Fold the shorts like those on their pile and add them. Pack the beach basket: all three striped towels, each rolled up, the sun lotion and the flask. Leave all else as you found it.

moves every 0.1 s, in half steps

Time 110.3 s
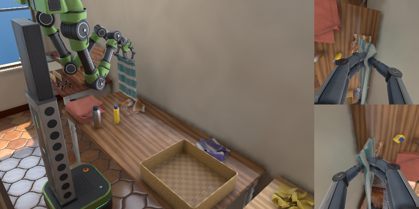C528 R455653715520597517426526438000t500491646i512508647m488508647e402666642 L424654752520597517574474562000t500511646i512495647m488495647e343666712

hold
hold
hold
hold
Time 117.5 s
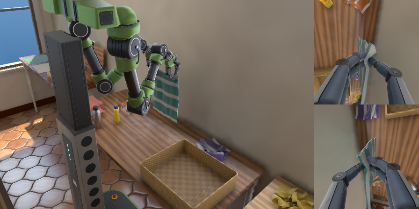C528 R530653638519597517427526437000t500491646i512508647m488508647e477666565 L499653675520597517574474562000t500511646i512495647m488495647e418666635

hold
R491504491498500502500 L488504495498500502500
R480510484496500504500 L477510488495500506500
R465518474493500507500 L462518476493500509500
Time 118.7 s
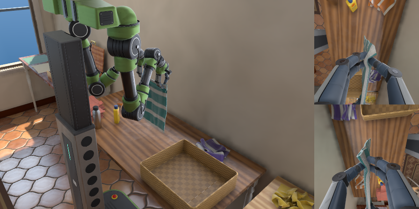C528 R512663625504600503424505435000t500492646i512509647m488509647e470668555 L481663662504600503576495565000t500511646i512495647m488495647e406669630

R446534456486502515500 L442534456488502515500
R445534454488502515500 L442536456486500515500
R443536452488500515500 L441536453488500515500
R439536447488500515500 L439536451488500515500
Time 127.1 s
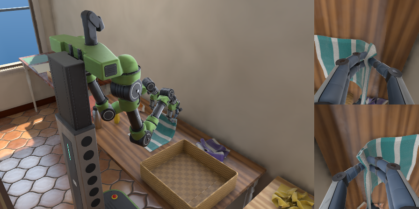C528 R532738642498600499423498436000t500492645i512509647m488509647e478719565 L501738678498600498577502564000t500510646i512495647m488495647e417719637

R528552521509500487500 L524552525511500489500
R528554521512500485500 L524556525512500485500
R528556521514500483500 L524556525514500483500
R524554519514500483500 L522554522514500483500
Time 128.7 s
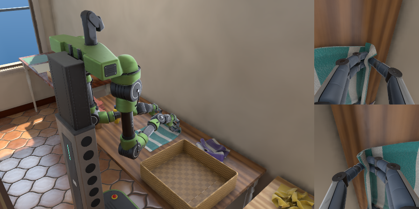C528 R540759648543583536436556448000t500491646i512508646m488508647e464723542 L509759685543583537563444554000t500511646i512495647m488495647e392723626

R489514489523498470500 L487514493525502470500
R487512489523498470500 L485512490525502470500
R487510487523498470500 L485512490525502472500
R487508489521498474500 L485510490521502476500
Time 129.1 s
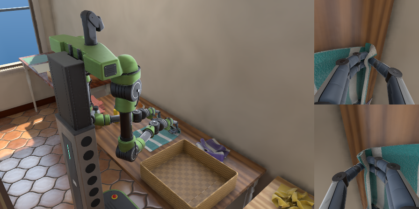C528 R539761647556569546447573456000t500491646i512508646m488508647e461723536 L508761684555569547552427545000t500511646i512496647m488496647e386723624

R489504491518498480500 L489506491516502480500
R492502495511498487500 L491504493511500487500
L494502497507500493500
L496500500
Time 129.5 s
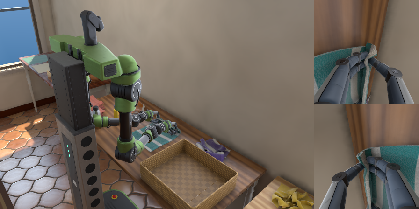C528 R538761647562558553456582463000t500491646i512508646m488508647e461723534 L507761683562558553544418537000t500511646i512496647m488496647e384723624

hold
hold
hold
R495502493498500502500 L492502497498500504500
R491502489495500506500 L489502493495500506500
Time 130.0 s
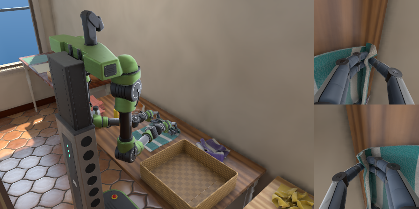C528 R538761647562558553456582463000t500491646i512508646m488508647e460723534 L507761683563557553544418537000t500511646i512496647m488496647e384723624

R487502487495500508500 L485500490495500508500
R486500484493500507500 L483500488493500507500
R483500486493500507500 L481500488493500509500
R483500486493500507500 L481500488493500507500
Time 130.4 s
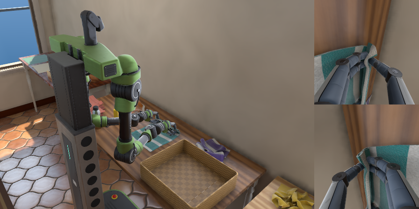C528 R536761645560562551453579460000t500491646i512508646m488508647e460722532 L505761681560562550547421540000t500511646i512496647m488496647e382722623

R487500489 L485502490
L490502495498500504500
R496500496 L494502497
hold
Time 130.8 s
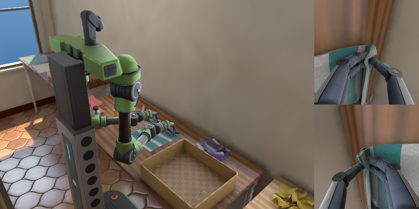C528 R534761643559564550451577459000t500491646i512508646m488508647e459722531 L503762680559564549549423542000t500511646i512496647m488496647e380722623

hold
hold
R497502494493502509500t500522488i500485493m500484492 L492502497493500509500t500478488i500516492m500516492
R493502491486502517500t500506495i500499498m500498497 L490502495486500517500t500493495i500501497m500500497
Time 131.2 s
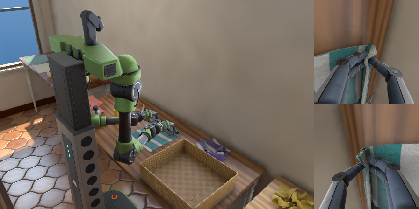C528 R534762643558565549450576458000t500491646i512508646m488508647e459722531 L503762680558565549550424542000t500511646i512495647m488496647e380722623

R491502491479500524500t500487499i500514500m500514499 L487502493481500524500t500512499i500483500m500483500
R489502491477500526500t500480500i500520501m500519500 L487502493479500526500t500518500i500482500m500478500
R487502491477498528500t500478501i500520501m500520500 L487502491477500528500t500520501i500477500m500478500
R485502490477498528500t500488500i500511500m500510500 L489502489477500528500t500511501i500487500m500488500
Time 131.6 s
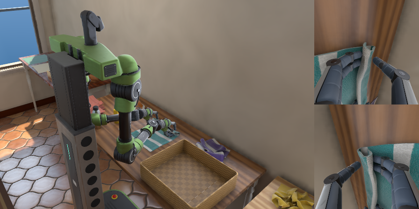C528 R533762642550576542441565452027t500477645i512522647m488522646e460722532 L501762679550576542558435549026t500523645i512481647m488479646e381722623

R485500490477498528500t500496500i500503500m500503500 L487502487477500528500t500503500i500494500m500496500
R485500490477500528500t500501500 L487502487477502528500
R485500490477500528500 L487502487477502528500
R485500490477500528500 L487500487477502528500
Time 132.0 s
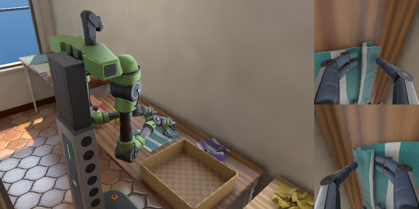C528 R530763640536588530432547444040t500471645i512528647m488528646e461723535 L499763677535589530567454557041t500530645i512472646m488472646e385723624

R487500489477498528500 L487500487477500528500
R487500489477498528500 L487500489477500528500
R485500488477500528500 L487498489477500528500
R485498490479500526500 L487498489477500526500
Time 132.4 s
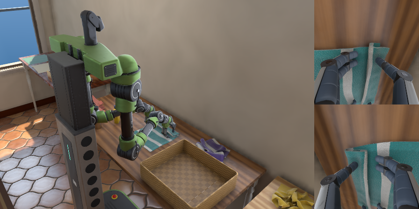C528 R528763638523595520427530439040t500471645i512528647m488528646e463723541 L497764675523595520573470562041t500529645i512472647m488472646e391723626

R489498493484500518500 L491498491484500518500
hold
hold
hold
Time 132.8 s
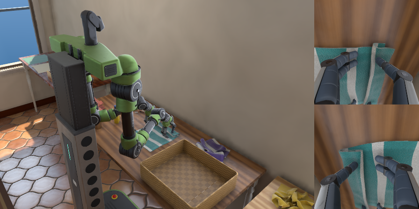C528 R526764637513598511425518437040t500471645i512528647m488528646e465723544 L496764674513598511575483564041t500529645i512472647m488472646e394723627

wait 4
R500500500 L498500500
hold
hold
L498500500
hold
hold
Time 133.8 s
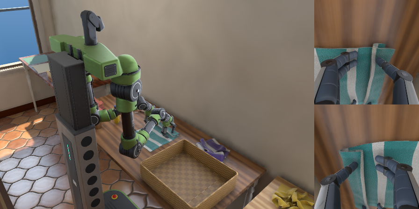C528 R527764637513598511425517437040t500471645i512528647m488528646e465723544 L495764674513598511575483564041t500529645i512472647m488472646e394723627

R500494502500500502500t500491500i500509500m500509500 L502492498498500502500t500509500i500491500m500491500
R502486504498500504500t500490500i500510500m500510500 L508486497498500504500t500510500i500490500m500490500
R505480509495500506500 L516478498495500506500
R508478515493500507500 L524476499493500507500
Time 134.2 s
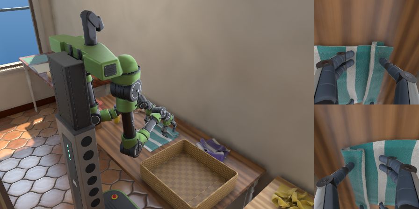C528 R527762638511599510424515437058t500462645i512537647m488537646e466723546 L497762674511599510575485564059t500539645i512463647m488463646e396723628

R514480524491500509500 L532480505491500509500
R519484530491500509500 L537484510491500509500
R522488535491500511500 L539488516493500511500
R522492535493500509500 L537492516493500509500
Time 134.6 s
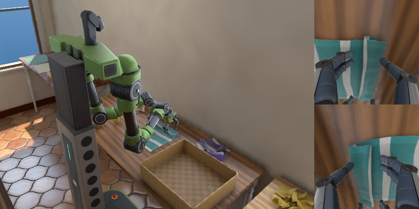C528 R530760643506600505424507436059t500461645i512538647m488538646e471722554 L503760676505600505576493565060t500539645i512462646m488462646e406722631

R519502528493500509500 L529502513493500509500
R514512520493500507500 L521514510493500509500
R507526511493500507500 L512526505493500507500
R504532504 L506532503
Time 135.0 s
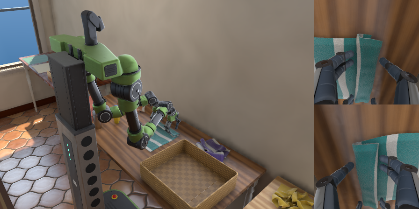C528 R532761646502600501423502436059t500461645i512538647m488538646e475721561 L506761677501600501576499565060t500539645i512462646m488462646e413721634

R500534500498500504500 L502532500
R500526500 L500526500
R500516500 L498516500500500500500
L498508498
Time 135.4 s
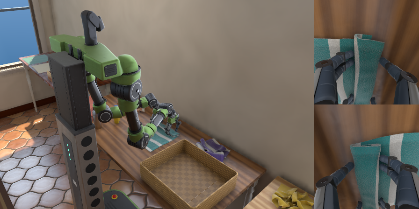C528 R533766646500600500423500436059t500461645i512538647m488538646e475720561 L507766677500600500576500565060t500539645i512462646m488462646e413720634

hold
hold
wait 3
Rt500508500i500492500m500492500 L500498500t500492500i500508500m500508500
R500496500t500512500i500488500m500488500 L500496502t500488500i500512500m500512500
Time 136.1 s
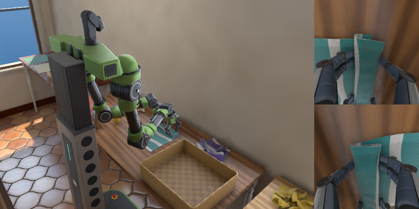C528 R533766646500600500423500436057t500463645i512537647m488537646e475720561 L507766677500600500576500565057t500538645i512464647m488463646e413720634

R502496502t500512500i500488500m500488500 L502496502t500488500i500512500m500512500
R504496504t500512500i500488500m500488500 L504498504t500488500i500512500m500512500
R504498504t500512500i500488500m500488500 Lt500488500i500512500m500512500
R504500502t500504499i500497499m500497499 L506500505t500496499i500503499m500503499
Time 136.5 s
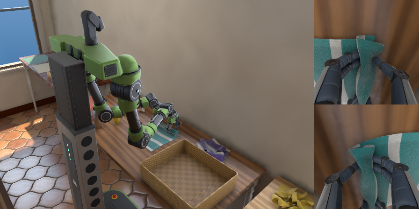C528 R533766647500600500423500436023t500480645i512520647m488521647e476720562 L507766678500600500576500565024t500521646i512480647m488480647e414720635

R504500502t500513496i500489497m500490497 L506498505t500487495i500511497m500510497
R506500503t500521491i500483494m500483494 L506498505t500479491i500517494m500517494
R506498505t500522490i500481494m500481494 L504498504t500478490i500518494m500518494
R506498505i500485494 L504498502t500484493i500513495m500514495
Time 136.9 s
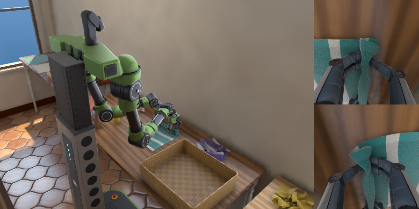C528 R534766648500600500423500436007t500489642i512513645m488514645e476720563 L508766679500600500576500565005t500510641i512489644m488488644e415720635

R506498503t500515493m500485495 L504498504m500512496
R506498503t500514494i500487495m500486495 L504498504t500486494i500511496m500511496
R506498503m500487495 L504498504t500487495i500510497m500510497
R504498502t500513495i500488496m500488496 L504500504t500488495i500509497m500509497
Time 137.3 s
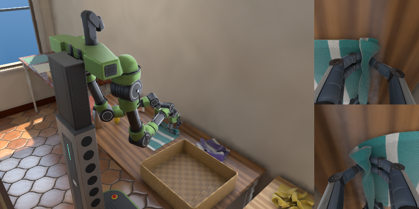C528 R535766649500600500423500436007t500489642i512513645m488514645e477720564 L509766680500600500576500565005t500510642i512489644m488488644e416720636

R504498502t500512495i500489496m500489496 L504500504t500490496
R506500503t500511496i500490496m500490496 L504500504t500492497i500507498m500507498
R506500505t500509497i500491497m500491497 L506498505t500493498i500506499m500506499
R506500503t500508497i500492497m500492497 Lt500495498i500505499m500505499
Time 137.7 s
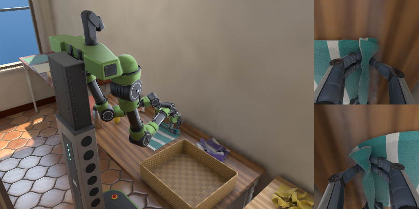C528 R536766650500600500423500436008t500489643i512514646m488514646e478719565 L510766680500600500576500565006t500511643i512489645m488488645e417719636

Rt500507498i500493498m500493498 L504498502t500495499i500504499m500504499
Rt500506498m500494498 Lt500497499i500503499m500503499
Rt500505498i500494498 Lt500499500i500501500m500501500
R498498500t500504499i500495498m500495498 Lt500500501
Rt500503500i500496499m500496499 Li500500501m500500501
Rt500502500 Lt500500501
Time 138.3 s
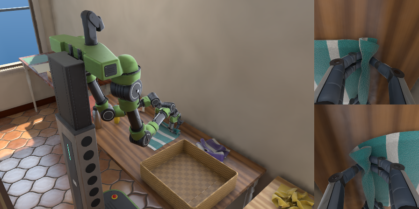C528 R537766650500600500423500436010t500487644i512514646m488515646e478719565 L511766681500600500576500565009t500513645i512487646m488487646e418719636

R498498498505500494500i500497499m500497499 L496498498505500494500
R496498496514500483500t500501499i500497499 L496498496514500485500
R495496493521500474500t500501500m500498500 L492496495521500474500
R493494493525500469500t500501500i500498500m500499500 L493494493525500469500
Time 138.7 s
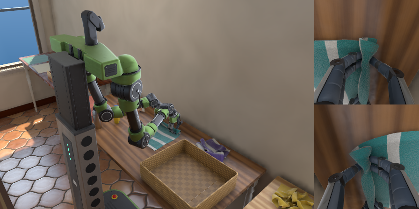C528 R537766650506600506424509436011t500486645i512515646m488515646e475720561 L511766681506600506576492564009t500513645i512487647m488487646e413720634

R493494493528500467500t500501500 L491494493528500467500
R493494493528500467500t500501500i500499500 L493494493530500467500
R493496493530500467500 L492496495530500467500
R493496493528500467500t500501500 L492496495528500467500
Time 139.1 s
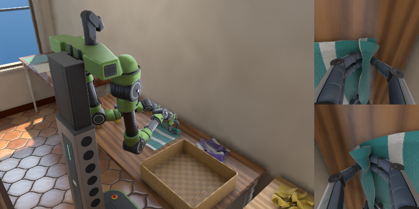C528 R536765649525595520427532439013t500485645i512515647m488515647e469723551 L510765680524595521572468561010t500514646i512487647m488487646e402723630

R493496493528500467500m500499500 L493496493528500467500
R493496493528500467500 L493496493528500467500
R490498495528500467500 L493498493528502467500
R491498493528500467500 L493498493528502467500
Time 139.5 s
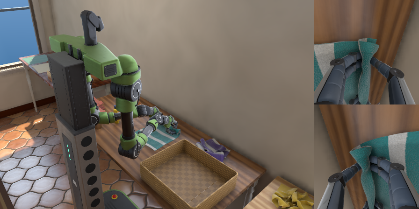C528 R536764648541584534435554446013t500485646i512515647m488515647e464723542 L509764680541584535564446555009t500514646i512487647m488487646e392723626

R491498493528500467500 L491498493527502469500
R493498493528498467500 L491498493527500469500
R492498495527498469500 L493498491527500469500
R492498495527498469500 L493498493528500467500
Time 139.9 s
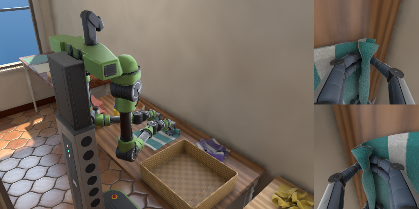C528 R535764648555569546447572456013t500485646i512515647m488515647e461723536 L508764679554570547553428545009t500514646i512487647m488487646e386723625

R492498497523498472500 L497498492523502472500
L499498494514502481500
R496498500
hold
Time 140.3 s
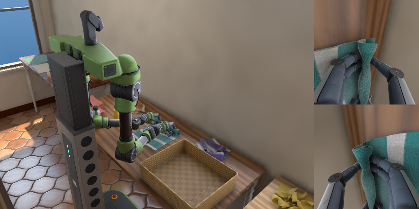C528 R534764647562558553456582463012t500485646i512514647m488514647e461723534 L508764678562558553544419537009t500514646i512488647m488488646e384723625

L500498500
hold
R498498500500502502500t500501500 L498498500500500502500
R496500496493502509500t500496500i500505500m500505500 L494500497493500509500t500505500i500495500m500494501
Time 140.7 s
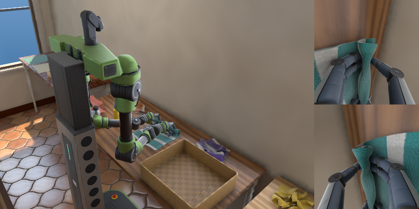C528 R534764647562558552455581463012t500484646i512514647m488514647e461723534 L508764678562558552545419538009t500514646i512488647m488488646e384723625

R495500493484502520500t500487500i500514500m500514500 L492500495484500520500t500514501i500485501m500485501
R491498491477500528500t500482499i500519500m500519500 L489498493477500528500t500520500i500479500m500479500
R489498491473500531500t500485499i500519500m500519500 L489498491473500531500t500516500i500480500m500480500
R487500491473498531500i500517500m500517500 L487500489473500531500i500481500m500481500
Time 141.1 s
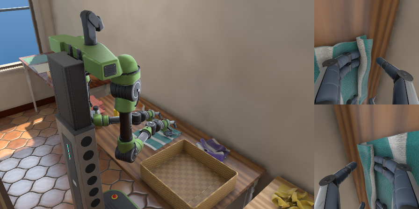C528 R533763646553572544444569454043t500467645i512527646m488527646e461723534 L506763678552572545555431547042t500533646i512474646m488474646e384723624

R487502491472498533500t500496500i500515500m500515500 L487504487473500531500i500483500m500483500
R485502490472498533500i500514501m500514501 L487504487472500533500i500484500m500484500
R485502488472500533500i500513501m500513501 L485504486472502533500m500486501
R485502488473500531500 L485504486472502533500i500487501m500488501
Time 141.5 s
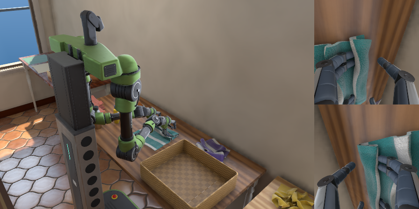C528 R530763644539586532433550445053t500465645i512535646m488536646e462723537 L504763676538586533566450556053t500535646i512465645m488465645e387723625

R485502488473500531500i500509501m500509501 L485504486472502533500m500490501
R485502488473500531500 L485502486472500533500i500492501m500492501
R485500486472500533500i500505501m500505501 L485502486472500533500i500494501m500494501
R485498486474500533500i500503501m500502501 L485500488475500531500i500497501m500497501
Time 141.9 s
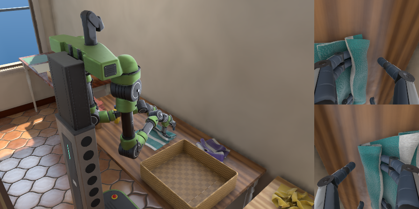C528 R528764642522596518426529439059t500465645i512541647m488541647e465723543 L502764673522596518573471562059t500535646i512458646m488459646e394723627

R485496488475498530500i500501501m500500501 L485498488475500530500i500499501m500499501
R491496493482498520500i500498501m500497501 L491496491482502520500i500502501m500502501
R494496495i500494500m500494500 L493496493i500506500m500506500
Ri500493499m500494499 Li500507500m500507500
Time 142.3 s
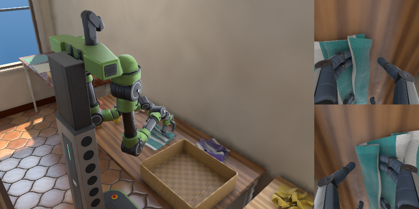C528 R526764641511599509424515436057t500465645i512539647m488539647e467723548 L500764672511599509576485564058t500535646i512460647m488460647e399723629

R498498498500500502500m500495499 L498498498500500502500i500506499m500506499
hold
Li500502500
Lm500501500
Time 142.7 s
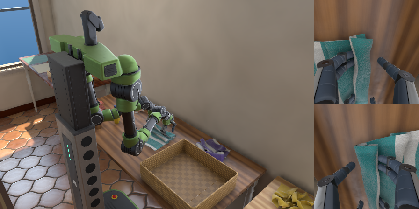C528 R526764641510599509424514436052t500465645i512534646m488534646e467723549 L500764672510599509576486564052t500535646i512466647m488466646e400723629

L498500500
R498502500498500502500 L496502498498500502500
R498504500495500506500 L494504497495500506500
R500506500493500509500 L494506495493500509500
R502508500491500511500 L494508495491500511500
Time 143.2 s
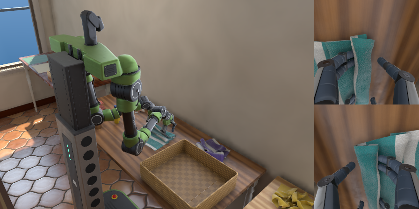C528 R526764641509599508424512436052t500465645i512534646m488534646e468723550 L500764672509599507576488564052t500535646i512466647m488466646e401723629

R502510502491500513500 L496510496489500513500
R502510500491500511500 L494510495491500511500
R500508500491500509500 L496508496491500509500
L496504498495500506500
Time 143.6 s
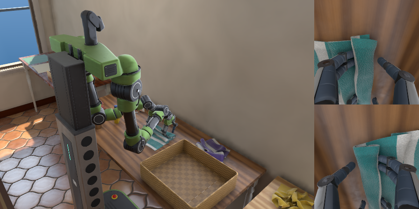C528 R527766641502600502424503436052t500465645i512534646m488534646e471722554 L499766671502600502577497564052t500535646i512466647m488466646e404722630

R498502500 L498502498498500504500
hold
R498500500500500502500 L498500498
hold
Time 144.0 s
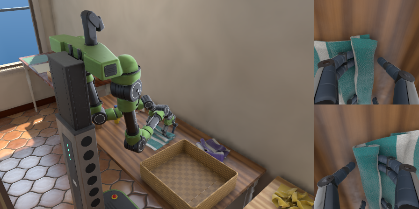C528 R526766641500600500423500436052t500465645i512534646m488534646e471722555 L499766671500600500577500564051t500535646i512466647m488466646e405722631

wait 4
Lm500499501
L498500498
hold
Lm500499500
hold
hold
R500498500t500508500i500492500m500492500 Lt500491500i500509500m500509500
R502498500t500512500i500488500m500488500 L500498500t500487500i500512500m500512500
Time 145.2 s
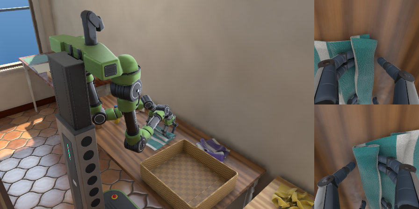C528 R526766641500600500423500436052t500465645i512534646m488534646e471722555 L499766671500600500577500564051t500534646i512466647m488467647e405722631

R504498502t500512500i500488500m500488500 L502498502t500487500i500512500m500513500
R504498502t500512500i500488500m500488500 L504498504t500488500i500513500m500513500
R506498505t500505500i500496500m500496500 L506498505t500494500i500506500m500506500
Rt500509497i500493498m500493498 L506498505t500495500i500506500m500506500
